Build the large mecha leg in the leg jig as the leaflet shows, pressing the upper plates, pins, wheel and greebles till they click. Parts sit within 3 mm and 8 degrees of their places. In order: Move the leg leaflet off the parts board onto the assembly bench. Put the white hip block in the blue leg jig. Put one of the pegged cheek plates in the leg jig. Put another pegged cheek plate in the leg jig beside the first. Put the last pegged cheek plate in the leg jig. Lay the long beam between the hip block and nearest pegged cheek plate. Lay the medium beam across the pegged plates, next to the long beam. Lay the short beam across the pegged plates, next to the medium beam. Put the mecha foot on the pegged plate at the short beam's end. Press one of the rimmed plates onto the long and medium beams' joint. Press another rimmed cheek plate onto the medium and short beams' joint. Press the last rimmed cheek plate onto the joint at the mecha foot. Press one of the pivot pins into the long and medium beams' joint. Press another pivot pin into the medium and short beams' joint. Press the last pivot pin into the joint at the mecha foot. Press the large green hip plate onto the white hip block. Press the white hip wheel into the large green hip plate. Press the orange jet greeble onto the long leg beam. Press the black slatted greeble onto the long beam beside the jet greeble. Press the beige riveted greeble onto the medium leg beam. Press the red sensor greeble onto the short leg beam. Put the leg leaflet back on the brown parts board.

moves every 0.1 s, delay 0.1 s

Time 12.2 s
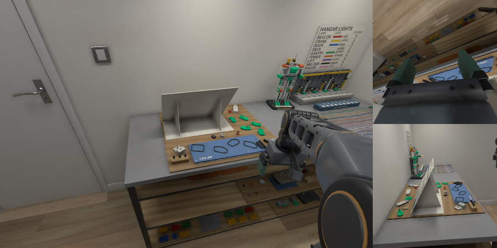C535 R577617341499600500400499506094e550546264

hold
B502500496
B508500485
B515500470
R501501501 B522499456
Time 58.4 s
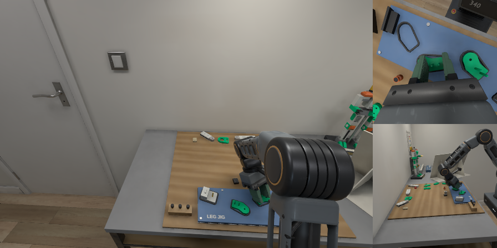C535 R572648336531579447413500450032e551558296

R502479503501500501500
R514477516505498505497
R527481531509496509500
R536490541511496511500
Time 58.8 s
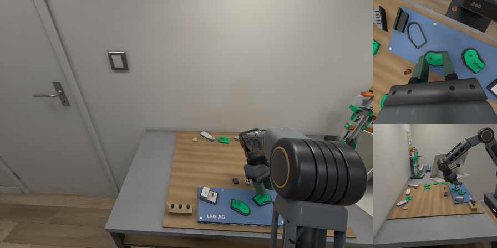C535 R574641340529582450414499449032e552556294

R538498545513495511500
R539503547515494511500
R539503547515494511500
R540503547515494511500
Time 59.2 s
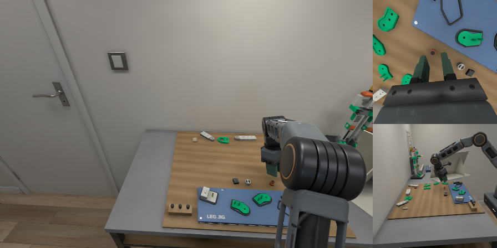C535 R592639362514594471419494441029e560562300

R539503547516494511500
R539502546516494511500
R538503545515494510500
R534505541514494508500
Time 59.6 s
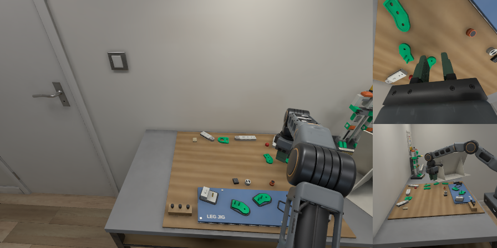C535 R609640382499600493426494433029e572574309

R528508535512495507500
R520512526509497505500
R513517517506499502500
R506514509503499501500
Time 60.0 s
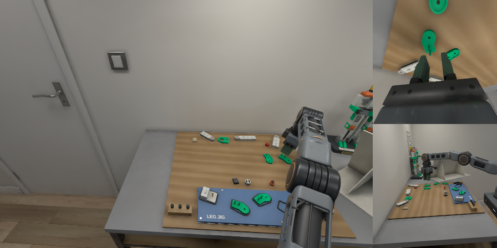C535 R619644396490599508431498428029e583596317

R502509504
hold
hold
hold
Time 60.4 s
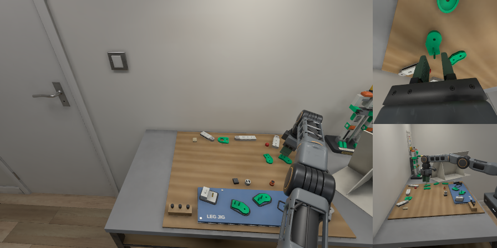C535 R620647398489599509431499428029e585602319

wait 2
R499507501500501500496
R499514502
R500516502
R500515501
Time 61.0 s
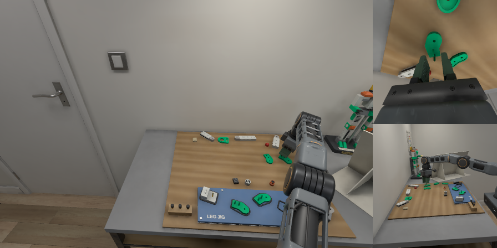C535 R620650398489599509430499428026e585602319

R500510500
hold
hold
R500500500500500500475
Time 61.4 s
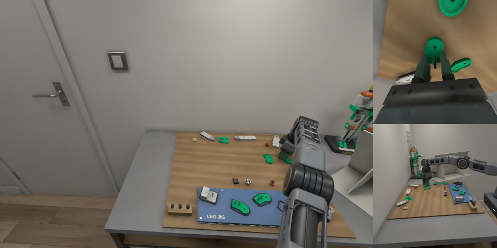C535 R620654398489599509430499428025e585603320

R500500500
hold
hold
hold
hold
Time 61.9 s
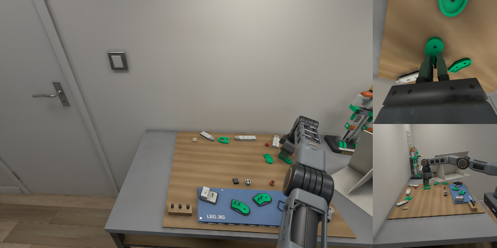C535 R620654398489599509430499428008e585603320

hold
hold
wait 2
R499490499
R498481497
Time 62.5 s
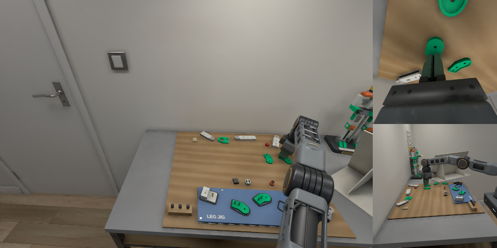C535 R620654398489599509430499428004e585603320

R495478488500499500500
R491480480500498500500
R487481473500497500500
R484489465500497500500
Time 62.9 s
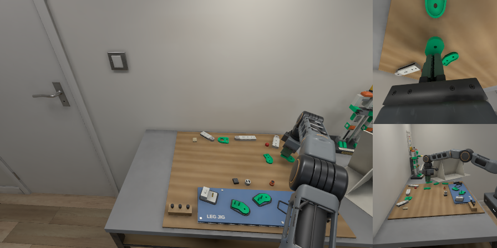C535 R617645392489599510432499427004e582590315

R481497458499496500500
R478500453499495500500
R476501450499495500500
R475501448499495501500
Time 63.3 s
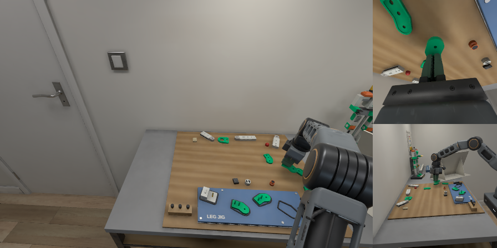C535 R609643373489599509437500423004e575568301

R475501448499495501500
R476502449499495500500
R477501449499495500500
R479502455499496501500
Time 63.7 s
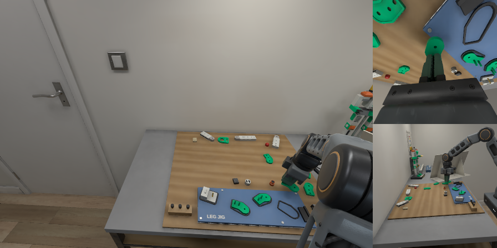C535 R599644350488599508442500418004e567555285

R481503461499496501500
R486507471
R491510479499498500500
R495509489
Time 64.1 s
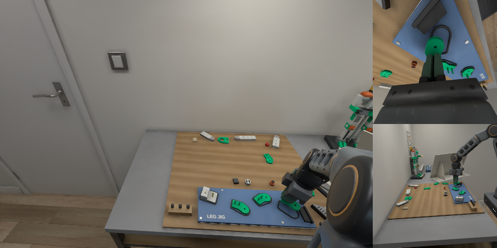C535 R592646335488599507446499416004e560549273

R498506496
hold
R500501500
hold
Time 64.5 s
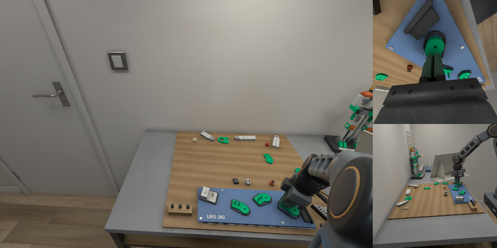C535 R591648332488599507447499415004e559549272

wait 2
R500504500
R500507500
R500507500
R500504500
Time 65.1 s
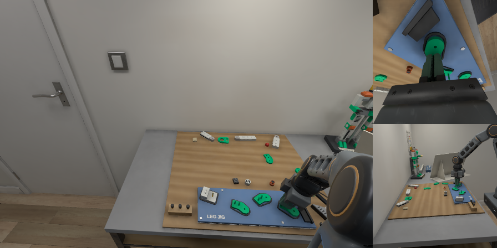C535 R591650332488599507447499415004e560549273

R500502500
hold
hold
R500500500500500501513
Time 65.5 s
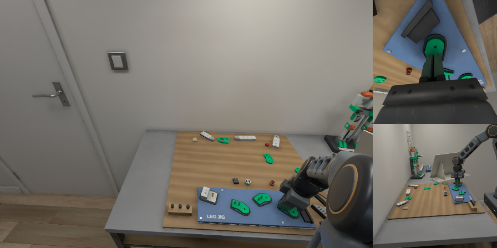C535 R591651333488599507447499415004e560549274

hold
hold
hold
hold
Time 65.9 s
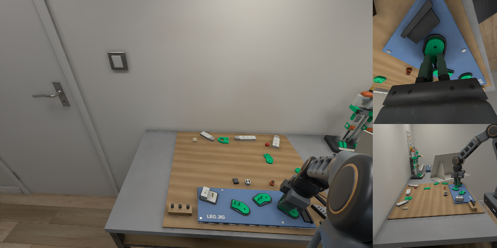C535 R591651332487599507447499415016e560549274

hold
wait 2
R500491500
R499481502501499499540
R499472512502495497540
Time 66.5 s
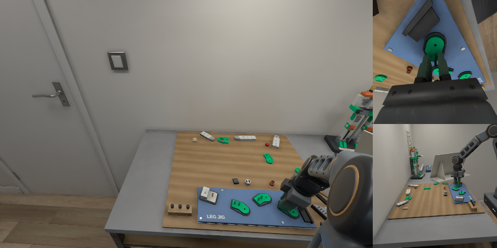C535 R591648333487599507447499415017e560549273

R499469526503491494540
R499479542505486491540
R498492553507482488540
R498500557507481487540
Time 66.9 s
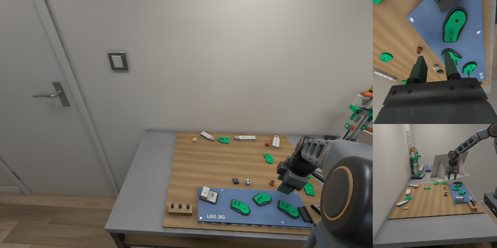C535 R590638344495599511459508409039e557549273

R497501558506481486540
R498501558505481485534
R498501559505481484500
R498501558504481484500
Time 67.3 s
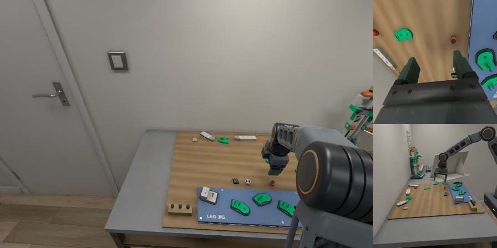C535 R589638372513597521494522403080e558553286

R497501557503481484500
R497500558502482483500
R498500558502482483500
R498500557501482483500
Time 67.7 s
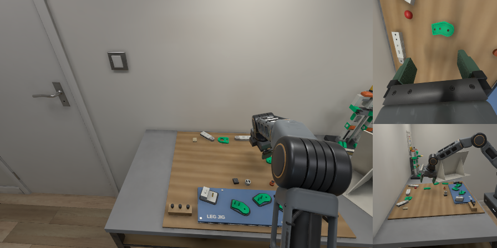C535 R587638397529591530527523406091e558563302

R498501557500483482500
R498501557499484481500
R498502555499485482500
R499507547499487484500
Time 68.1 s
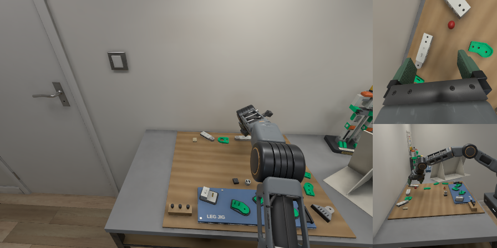C535 R586638422543582539555511417091e556579318

R499513536499490487500
R500519521499494492500
R500521508
R501514502
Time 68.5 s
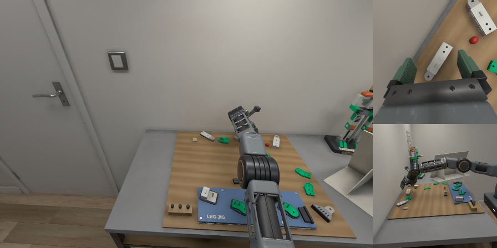C535 R585643435550575543565500424091e554602329

R501508501
hold
R500501500
hold
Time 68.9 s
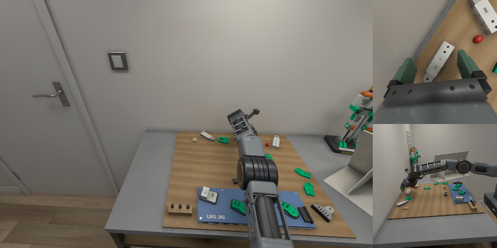C535 R585647435550575543565500424091e554604330

hold
hold
R503504501
R505509502
R505512502
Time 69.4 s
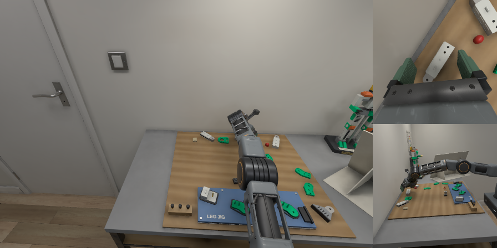C535 R586648436550575543565500424091e554604330

R502512502
R500511501
R500510500
hold
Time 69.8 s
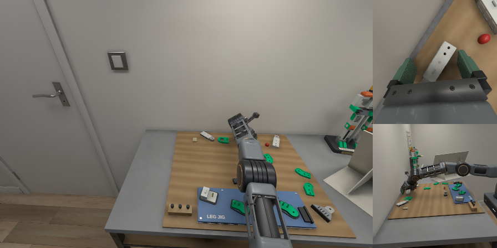C535 R587653436550575543565500424091e555608330

hold
R500500500
R500500500500500500460
R500500500500500500460
R500500500500500500460
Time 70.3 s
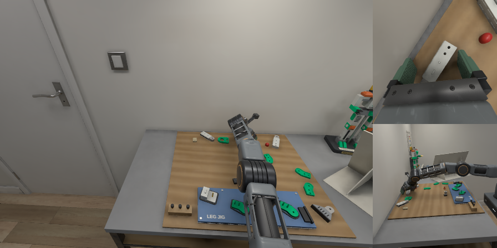C535 R587654436550575543565500424089e555609331

R500500500500500500460
R500500500500500500460
R500500500500500500460
R500501500500500500460
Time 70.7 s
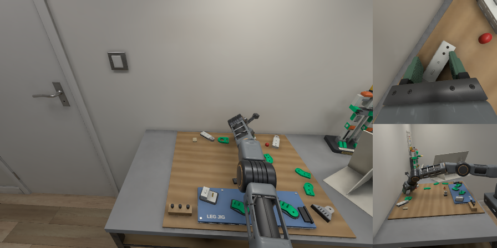C535 R587654436550575543565500424053e555609331

R500501500500500500460
R500501500500500500460
hold
hold
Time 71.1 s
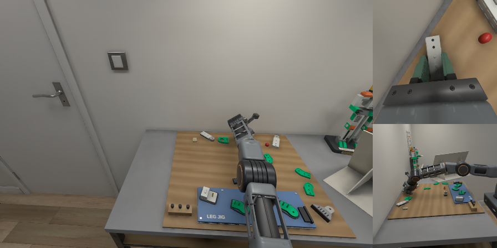C535 R587654436550575543565500424029e555608331

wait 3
R500490499
R499478498
R498461494500501500500
R495454489500503501500
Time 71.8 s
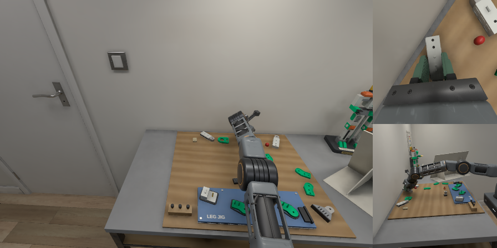C535 R587647435550575543565500424029e555606330

R489466477499506502500
R483484465498510503500
R479494457498513504500
R476498450498515504500
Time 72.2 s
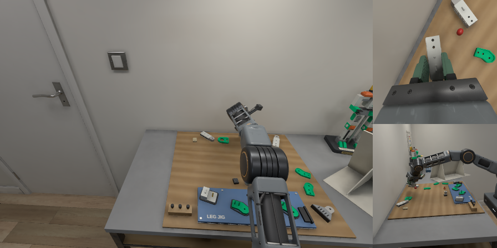C535 R582635426552577538558501419029e552587323

R474501446498517503500
R474502446498518503500
R474502446498518502500
R473501445498518501500
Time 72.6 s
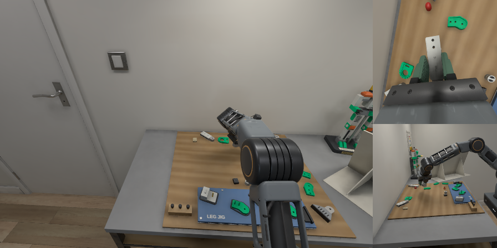C535 R570635400556580522534502406029e546570311

R473501445498517501500
R473501446498517500500
R473501446498518499500
R473501446498518499500
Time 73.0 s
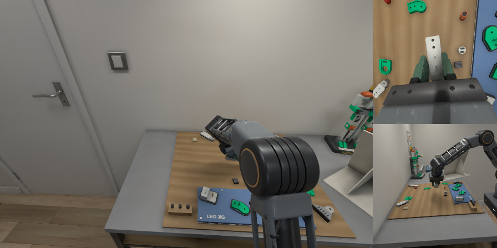C535 R559635376560580505509500400029e541560299

R473501446499518498500
R473501446499517497500
R474502449499516496500
R477502455499515496500
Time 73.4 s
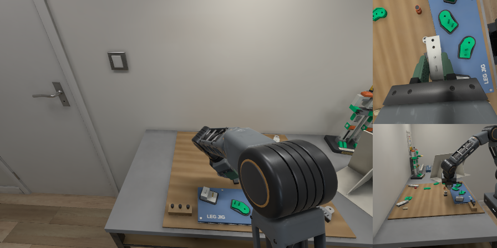C535 R547636352562578489483499401029e538554289

R481505463499512497500
R487509473499509498500
R492510484499506499500
R496509493
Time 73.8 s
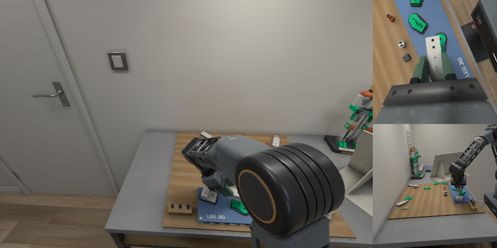C535 R541638337563574478468500405029e535552284

R498506498
hold
hold
hold
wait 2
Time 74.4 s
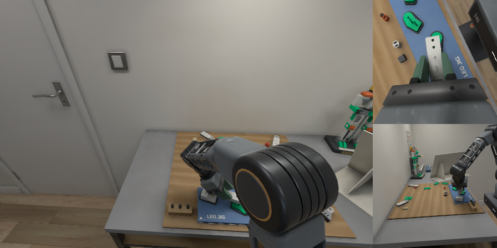C535 R540640336563574477467499406029e535553285

R500503500501500499500
R501506501
R501508501
R500509500
R500512500
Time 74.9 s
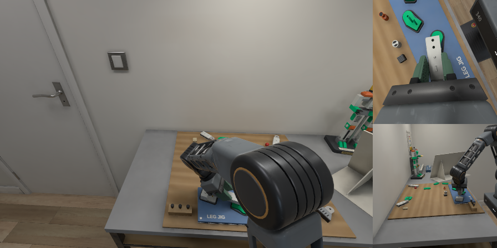C535 R540642336563574478467500406029e534554286

R500513500
R500510500
R500505500
R500502500
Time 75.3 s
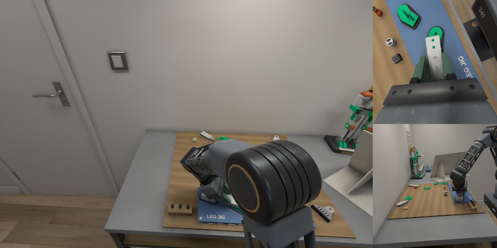C535 R540648336564574478467500406029e533555289

hold
hold
R500500500500500500513
hold
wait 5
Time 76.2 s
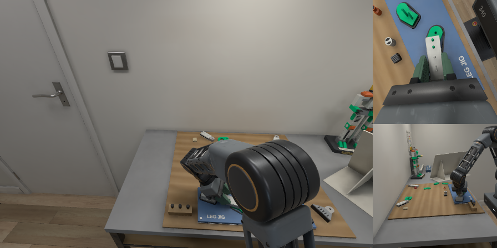C535 R540648336563574478467500406029e533555289

hold
hold
hold
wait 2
R500490500
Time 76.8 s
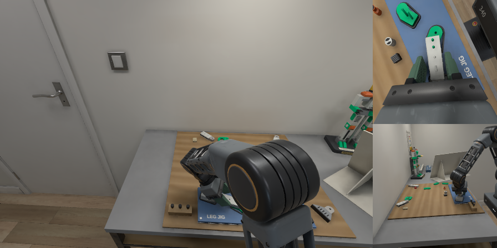C535 R540648336563574478467500406042e533555289

R503479502500499500514
R514474513500495502500
R526476527500490504500
R535486536500486506500
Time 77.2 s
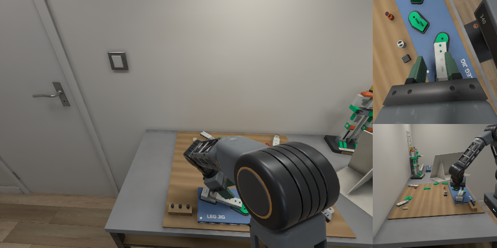C535 R543641339563575480470500405042e535553285

R540496541500483506500
R542501543500482505500
R542502544500482504500
R542502544501482503500
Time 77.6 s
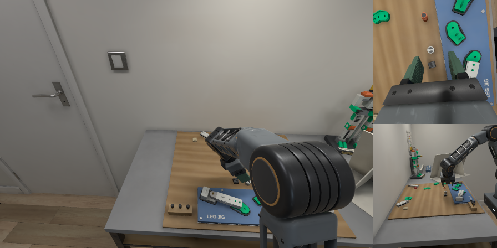C535 R561637359558581496496498400056e542553288

R542501544501482503500
R542500544501481502500
R542501544502481501500
R542501544502481500500
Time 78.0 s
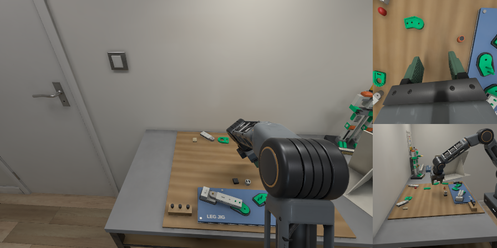C535 R579638378554584512524499403056e548558296

R542501544502481500500
R541501544503481499500
R542501544503481498500
R542501544503482497500
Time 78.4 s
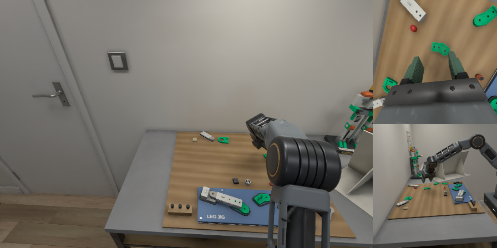C535 R597638398548583529550501413056e557565305

R542501544504482497500
R541501543504482496500
R540502542504483495500
R535506538504485495500
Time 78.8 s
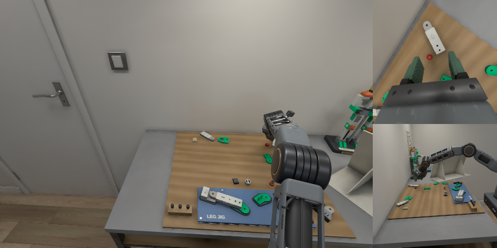C535 R615638417542579544571502430056e567579315

R529511531503487496500
R517517519502492497500
R507521509502496499500
R501516503
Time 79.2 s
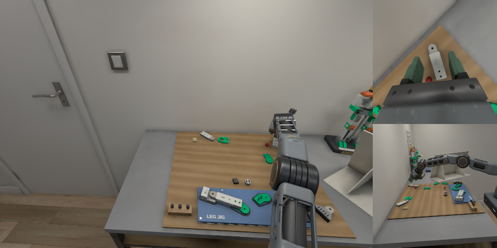C535 R625644428538576553581500442056e575599323

R501509501
R500504500
hold
hold
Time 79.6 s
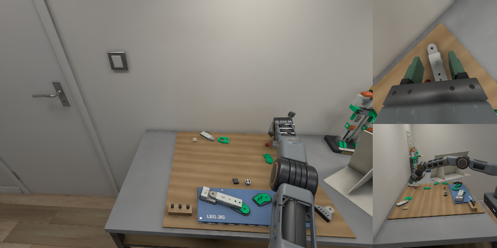C535 R626647428538575554582501442056e576601323

hold
hold
R501506502498500501500
R502511503497500502500
R502513502
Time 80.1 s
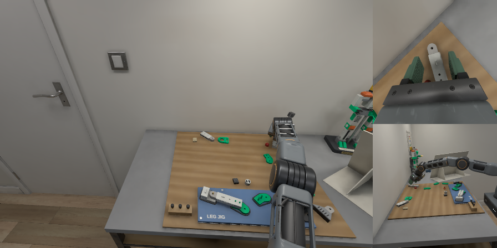C535 R626648429537576554582501442056e576603324

R501511501
R501510500500500500500
R500509500
R500504500
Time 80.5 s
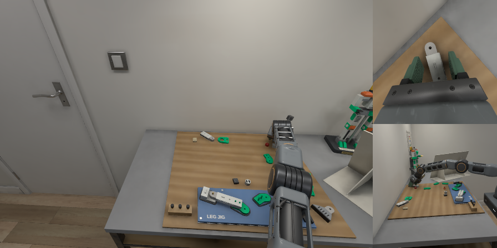C535 R627654429536577552582501442056e577608325

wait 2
R500500500500500500460
R500500500500500500460
R500500500500500500460
hold
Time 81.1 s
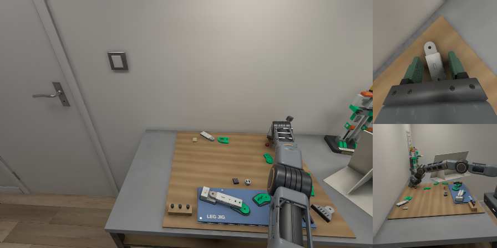C535 R626654429536577552582501442056e577609325

hold
R500500500500500500460
R500500500500500500460
hold
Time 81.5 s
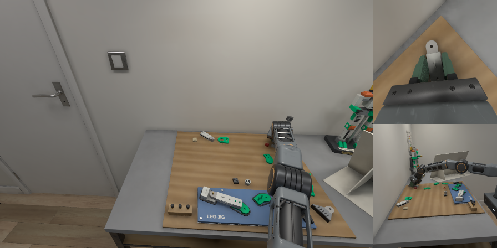C535 R626654429536577552582501442030e577609325

hold
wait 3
R499490499
R499478498
R498462496
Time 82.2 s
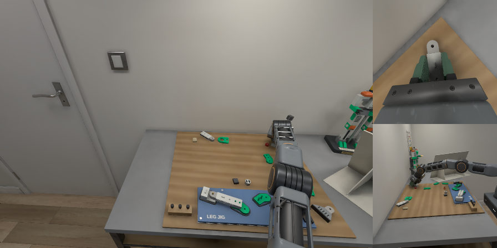C535 R626651429536577552582501442029e577608325

R497453493500501501500
R492454485501507508500
R486464478501515515500
R481481473501522521500
